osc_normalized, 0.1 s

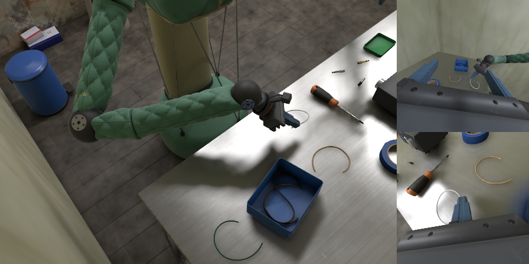R 729 -26 898, 42 61 -67, 83 -56 0, 0. L 716 309 1179, 37 -93 -7, -93 -36 -11, 110. Camera 1199 -559 1869, -52 22 -83, 50 86 -8

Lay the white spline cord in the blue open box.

[-0.038, 0.032, 0.121, -0.001, 0.000, -0.029, 1.00, 0.000, 0.000, 0.000, 0.000, 0.000, 0.000, -1.00]
